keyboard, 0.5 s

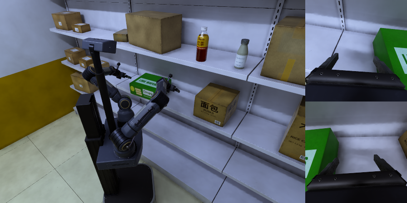R 132 808 1361, 43 66 62, 82 0 -57, 110. L -314 806 1661, 45 61 65, 82 0 -57, 110. Camera 1880, -3 56 83, 100 5 0

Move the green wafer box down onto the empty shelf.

R> d21 f63 w58 L> d46 f62 w39
